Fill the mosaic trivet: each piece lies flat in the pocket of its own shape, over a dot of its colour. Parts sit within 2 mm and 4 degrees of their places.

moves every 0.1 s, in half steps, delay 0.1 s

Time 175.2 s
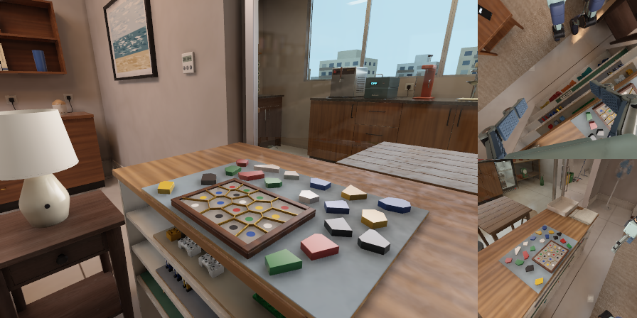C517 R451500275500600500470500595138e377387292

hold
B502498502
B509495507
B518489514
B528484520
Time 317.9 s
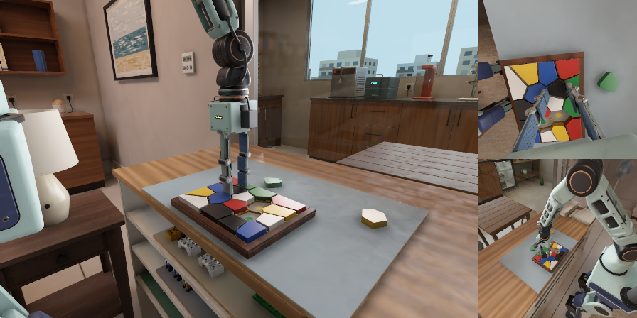C517 R498554381500600499563501578048e460409357

R500500500
hold
hold
R510492510500494500500
R525484523501486499506
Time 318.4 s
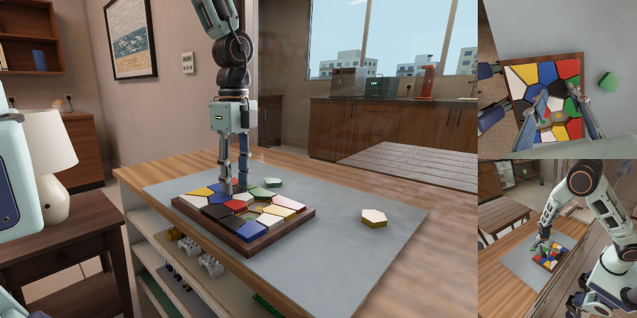C517 R498554381500600499562501578048e460409357

R541484538501476499500
R554490548500470500500
R561498555500466500500
R559504557500464500500
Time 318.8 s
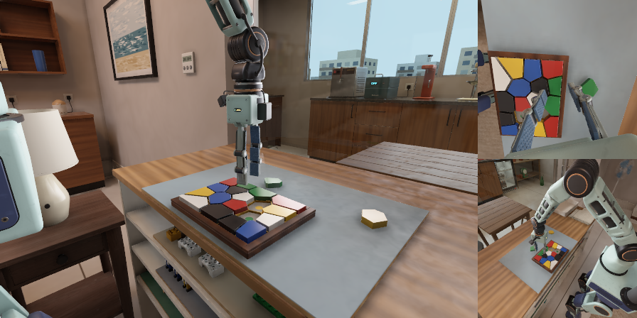C517 R508551390500600500546500589054e463411358

R556506554500466500500
R551506548501470499500
R539506535501478499500
R522504520501486499500
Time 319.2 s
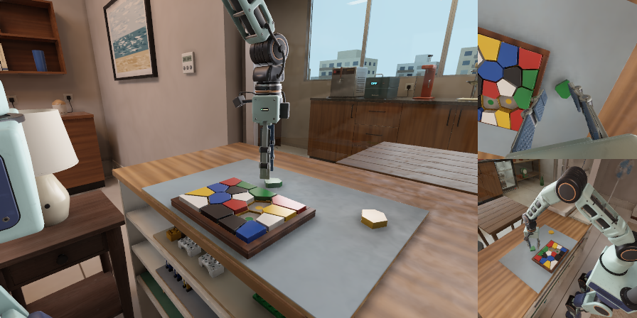C517 R520553401500600500524500597054e470419362

R508502509
R501500501
hold
hold
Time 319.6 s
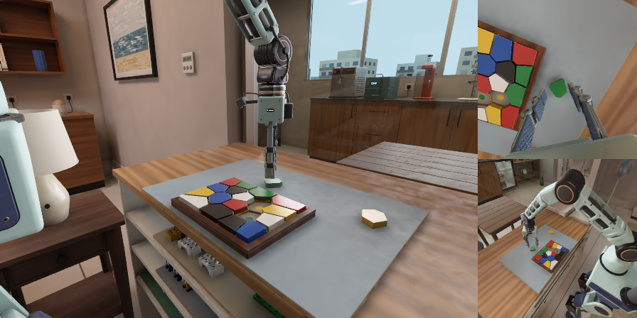C517 R522553403500600500520500598054e472422363

hold
R500510500
R500520500
R500524500
R500522500
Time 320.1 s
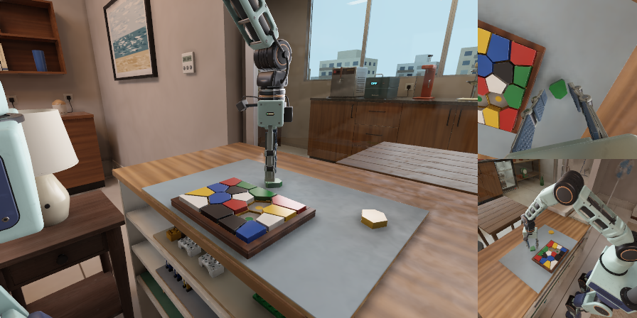C517 R522556403501600500520500598054e473423363

R500516500
R501506501500500500479
hold
R500500500
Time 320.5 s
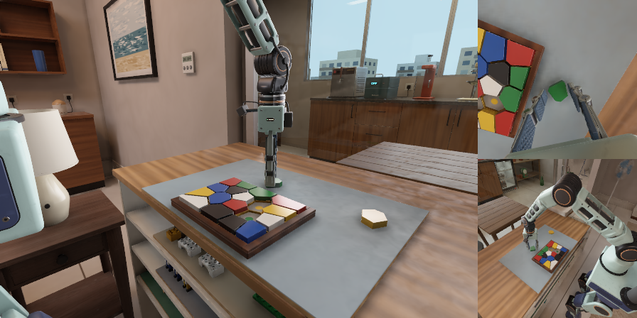C517 R522558403500600500520500598048e474425364

R499502501
hold
hold
R500504500500500500497
hold
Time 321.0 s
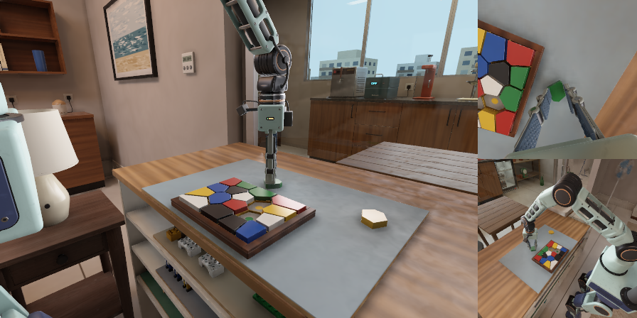C517 R522558403500600500520500598033e474425364

hold
hold
R499490501
R499476501
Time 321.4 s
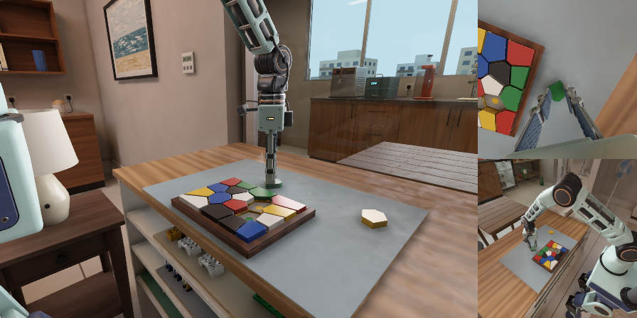C517 R522558403500600500520500598030e474425364

R500470497
R499474493500498500524
R499486493500496500500
R499498496500496500500
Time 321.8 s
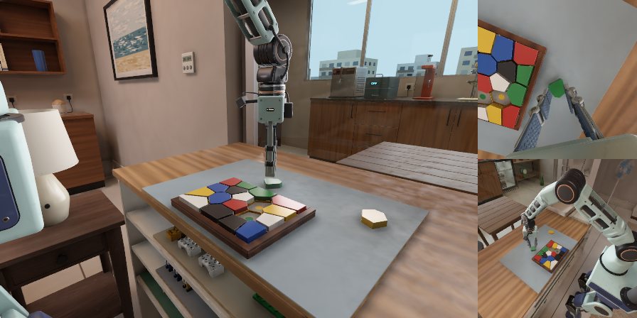C517 R522552402501600500519500598037e472421362

R500506497
R500506500
hold
hold
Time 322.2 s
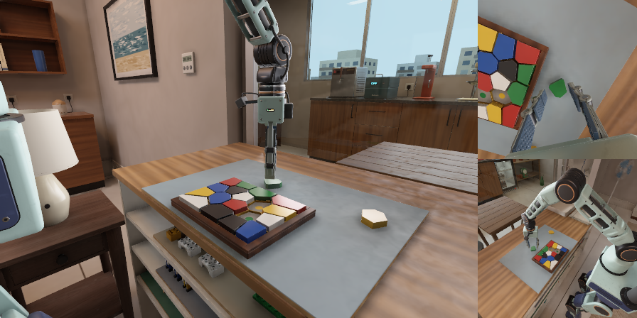C517 R522553402500600500518500598054e472421362

hold
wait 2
R500510497
R500520497500498500500
R500524500
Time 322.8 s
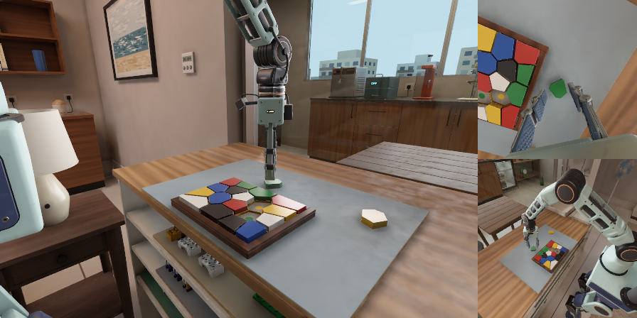C517 R522554401500600500518500598054e473421362

R501522501
R500514500
R500508500500500500479
hold
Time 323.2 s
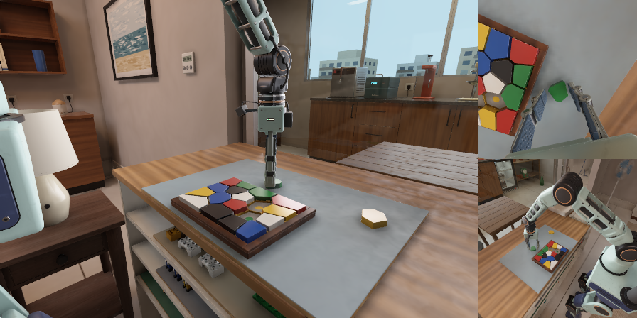C517 R522558401500600500517500599054e474424363

hold
hold
hold
hold
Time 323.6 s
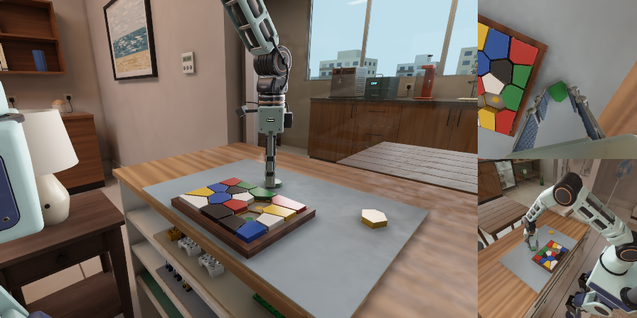C517 R522559402500600500517500599043e474425364

hold
R501490501
R501482501e490490498
R500474500e489486497
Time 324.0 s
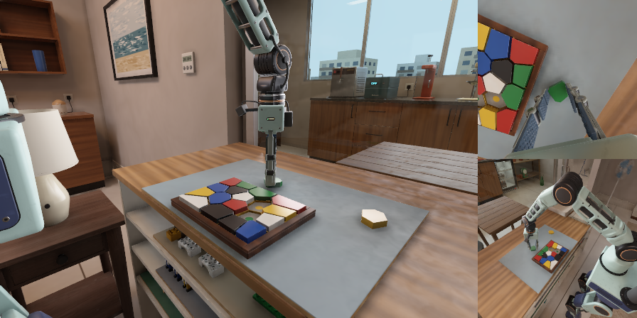C517 R522557402500600500517500599042e474424363

R497470497e489480491
R493470481500492500500e492470483
R487474463500482500500e495462472
R478480436501470501500e500454459
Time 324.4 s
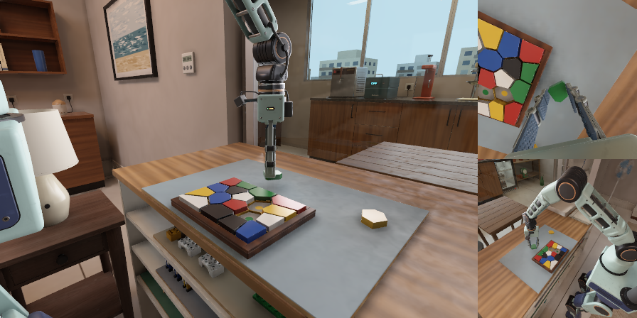C517 R521551399501600500513500599042e472420361

R471488414499460501500e501450449
R467494404499454501500e506452445
R467498401499452501500
R466500400499454501500
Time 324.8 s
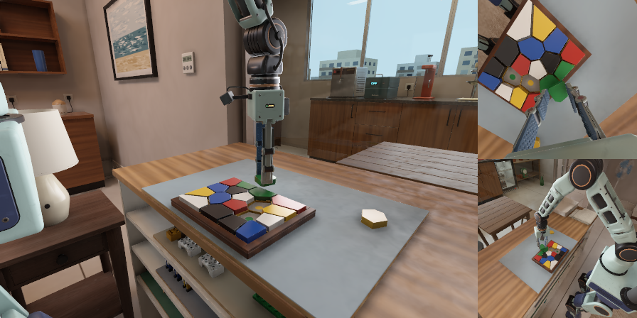C517 R514549381500600501482499598042e472409351

R466500400499454501500
R469502409499456501500
R471506417499460501500
R479508440499472501500
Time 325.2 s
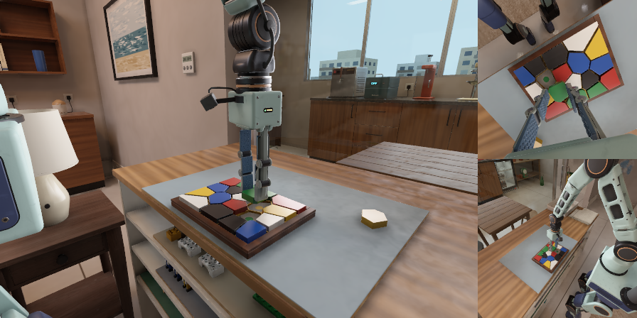C517 R507549360500600501450499587042e474401338

R488508467497484500500
R495508486497492500500
hold
hold
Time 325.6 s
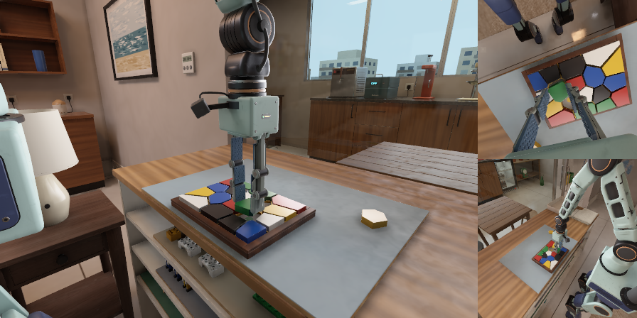C517 R504551354500600500441500580042e475400334

R500500500
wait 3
R500504500501500499500
R500508500
R500512500
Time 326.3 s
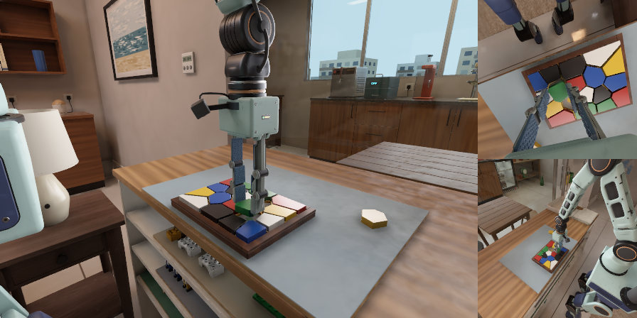C517 R504551354500600500441500580042e476400334

R500514500
R500510500
R500506500500500500510
R500504500500500500508
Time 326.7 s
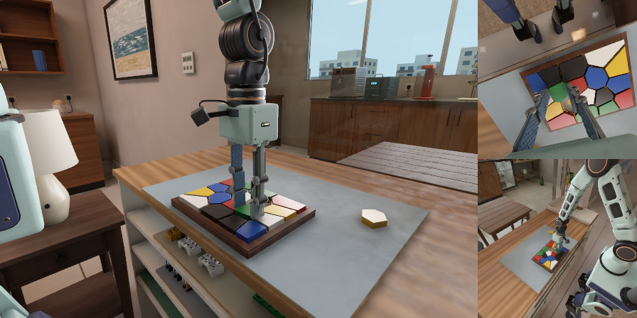C517 R504554354500600500441500580042e477402335

hold
hold
hold
hold
R517492500500502500500
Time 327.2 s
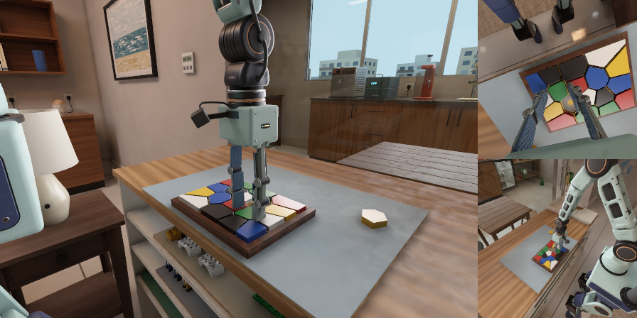C517 R504554354500600500441500580050e478402335

R540484501500506500509
R568486502500512500500
R589490504500516500500
R599494503500518500500
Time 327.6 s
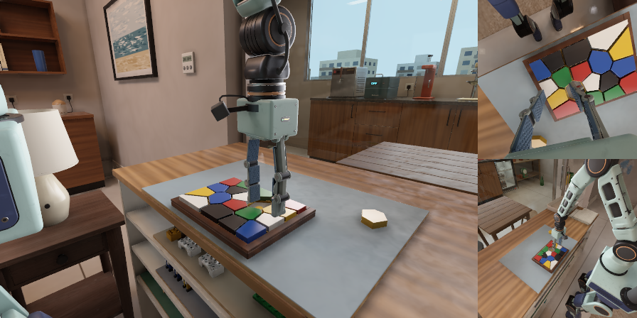C517 R515552354500600500446500584059e480403334

R602498503500518500500
R605500503500518500500
R600502504500518500500
R602502506501518499500
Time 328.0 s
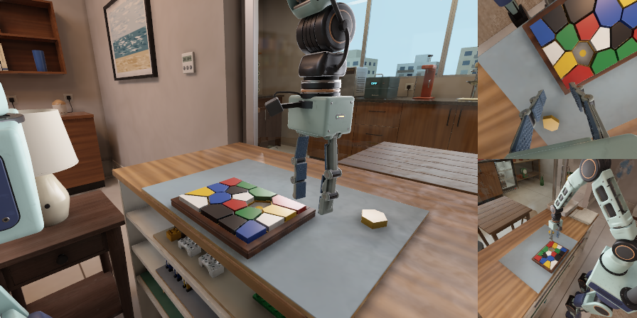C517 R538551354499600500458500591059e489409333

R600504504501518499500
R596506503500516497500
R585506502500514497500
R561506503501512499500
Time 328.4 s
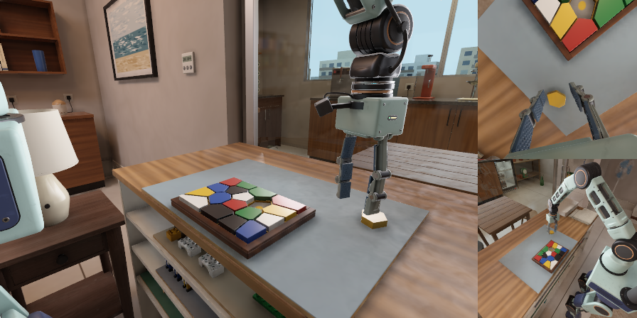C517 R559552355499600500470500595059e498420334

R537504501
R516502499500502497500
R504500502
R499500501
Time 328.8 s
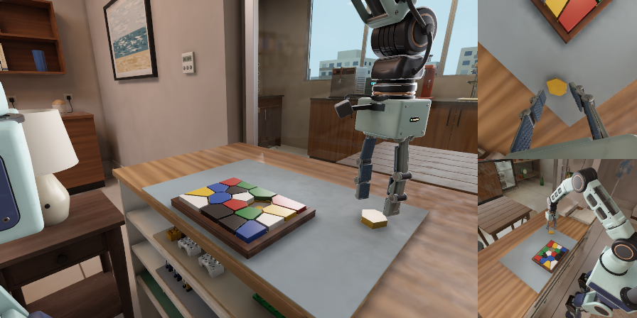C517 R566553355500600500474500597059e502426334

R500500500500500500500
hold
hold
hold
R500510500
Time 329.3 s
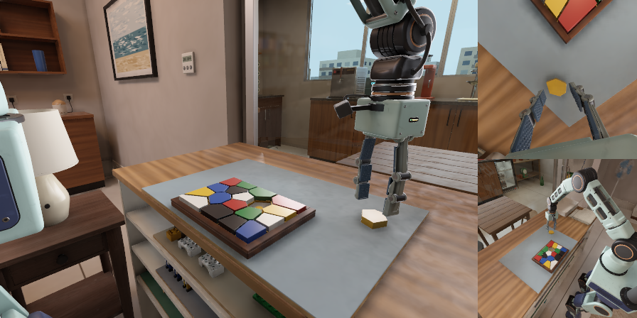C517 R566553355500600500474500597059e502426334

R500520500
R501524499
R501520499
R500514500
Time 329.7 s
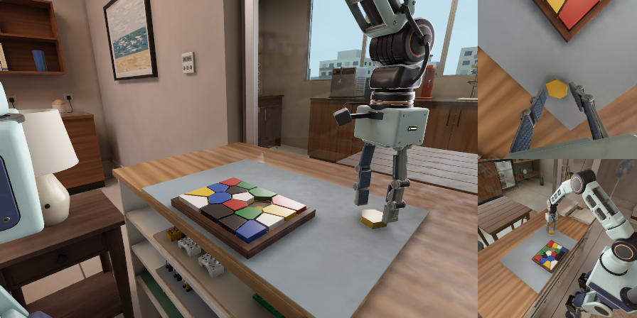C517 R566557355500600500474500597059e503428334

R499508501500500500479
hold
R500500503
hold
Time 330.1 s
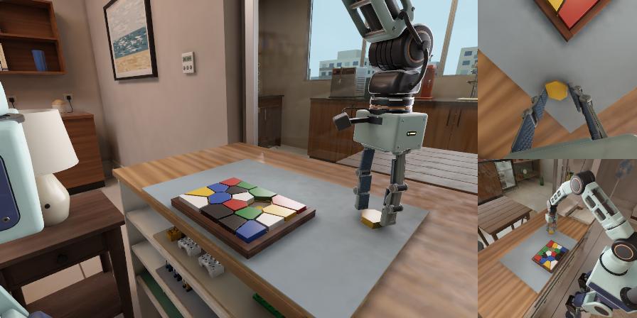C517 R566559355500600500474500597049e504429335

hold
hold
hold
R500492500
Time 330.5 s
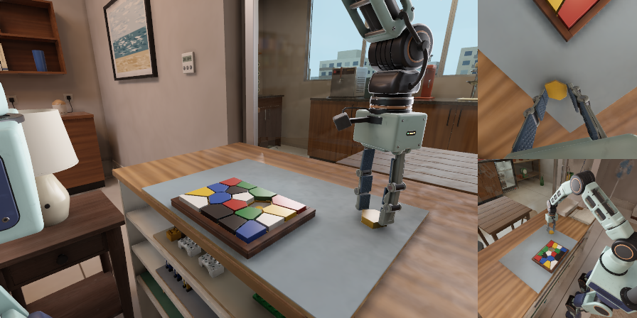C517 R566559355500600500474500597048e504429335

R500482500
R499472499
R497468500500498500500
R490468501500486500500
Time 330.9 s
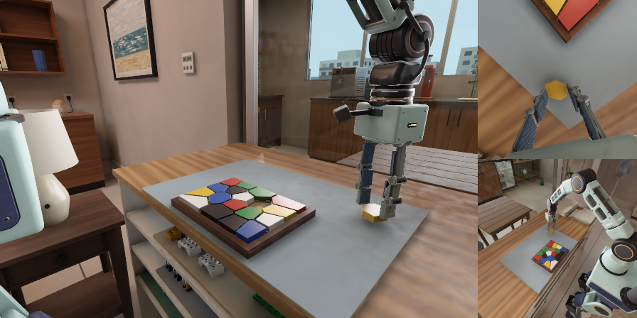C517 R566554355500600500474500597048e503427334

R479474504500470500500
R467480506500452500500
R456486509499436501500
R447494508499428501500
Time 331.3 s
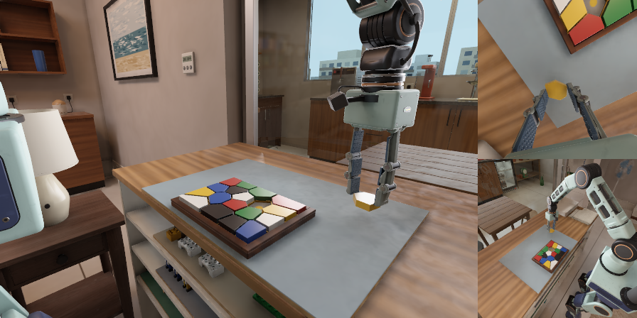C517 R560549356500600500449500586048e500421332

R447498508500426500500
R446500510500424500500
R446500510500424500500
R447500508499424501500
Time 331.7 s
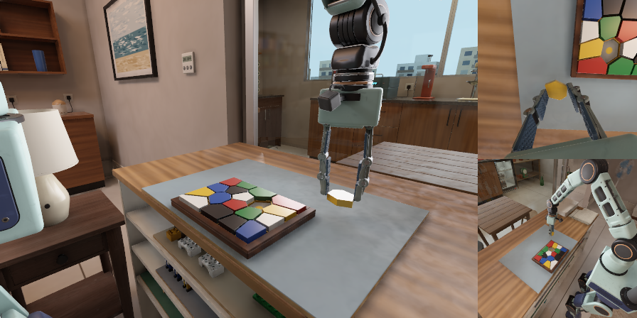C517 R549549358501600500411500545047e496415329

R447500508500424503500
R447500508501426501497
R450502509500430500500
R470500506500458500500
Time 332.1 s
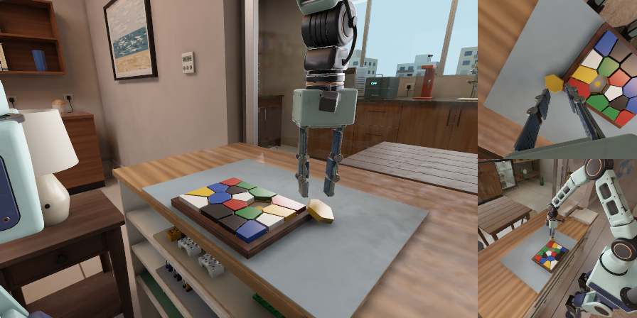C517 R537549360500600500401500489036e494411325

hold
hold
R484500501500504497500
R465498503502510496521
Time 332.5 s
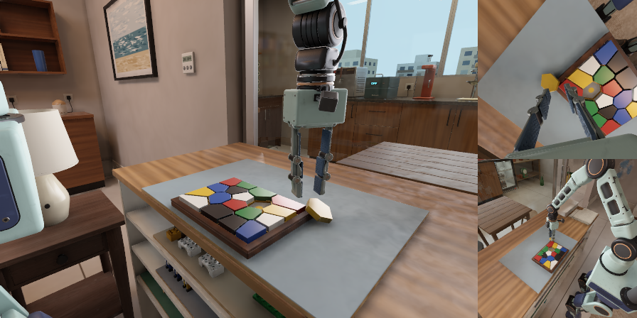C517 R535549361500600501403501477036e494410324

R439498505502518493500
R423500506500522494500
R416498508500522494500
R426498506500522494500
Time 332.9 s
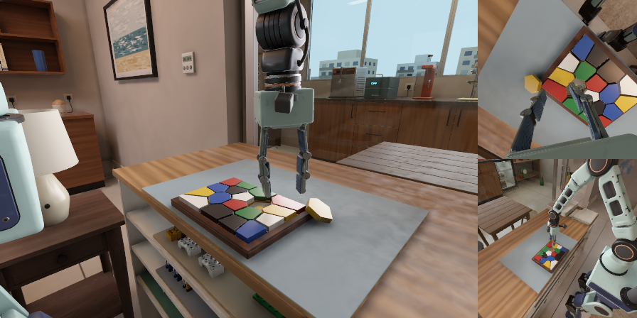C517 R521548362505600501401505490057e485404329

R448500503502516496500
R469500502502510496500
R487500501
hold
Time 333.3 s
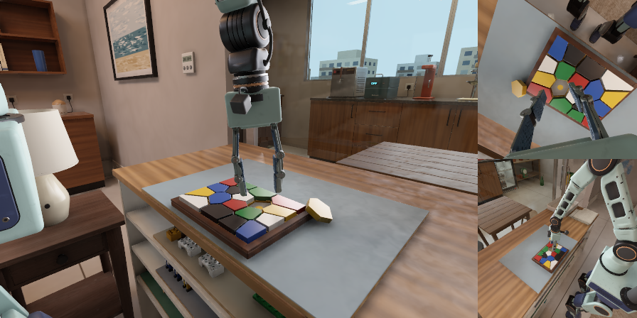C517 R511548363510600501400509501057e475400334

hold
hold
hold
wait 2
R501504501499496501500
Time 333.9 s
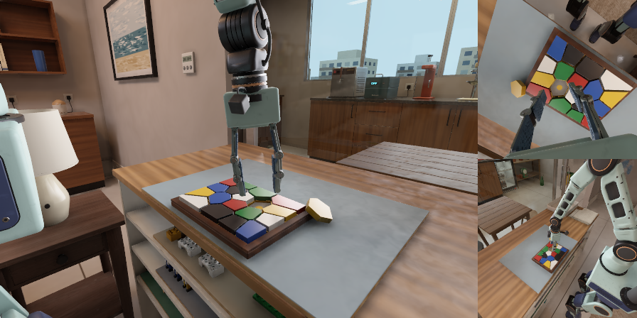C517 R510548363509600501400509501057e475400335

R501510504497492503500
R501516504
R501516501500498503500
R501514499500500503500
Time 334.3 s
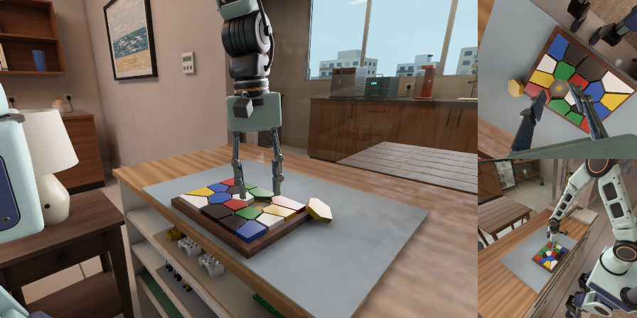C517 R511551364508600500400508497057e477402336

R501512499497500503500
R500510500497500503500
hold
R499502499500500503500
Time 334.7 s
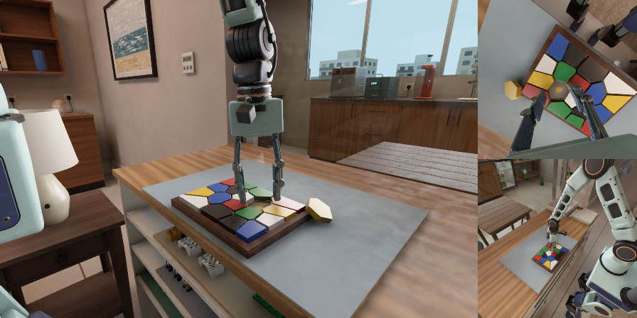C517 R511553364505600499400505497057e480404337

R500500500500500503481
R500500500500500500500
hold
hold
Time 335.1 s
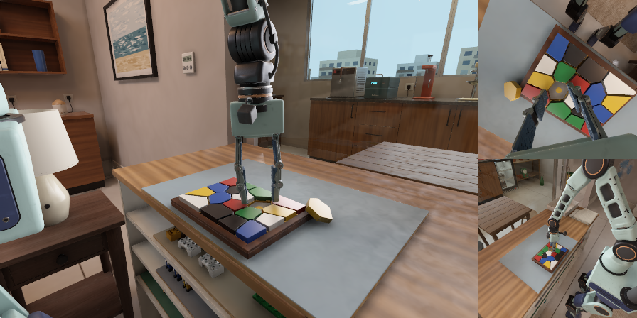C517 R511553364505600499400505497045e480404336

hold
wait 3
R500500500500500500497
hold
hold
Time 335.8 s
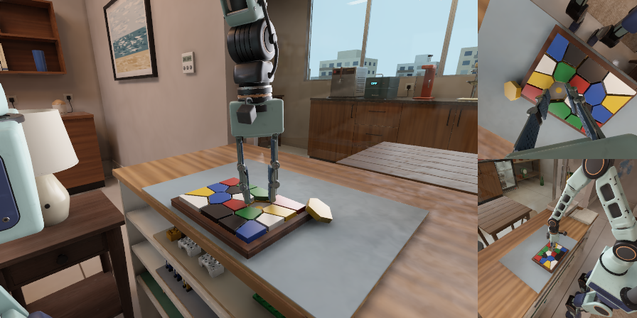C517 R511553364505600499400505497036e480404336

hold
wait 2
R500484500500500500540
R500464500500500500540
R500446500500500500540
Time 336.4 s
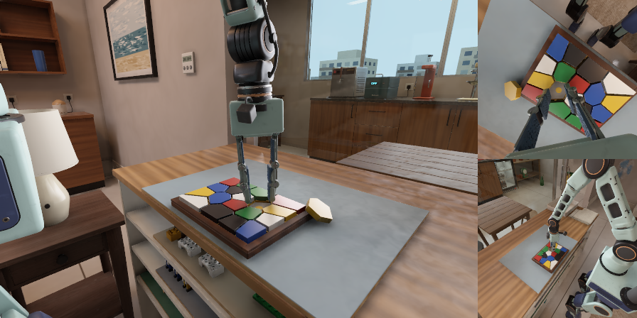C517 R511551364505600499400505497043e478402334

R500438500500500500537
R500450500
R499468499
R500486500
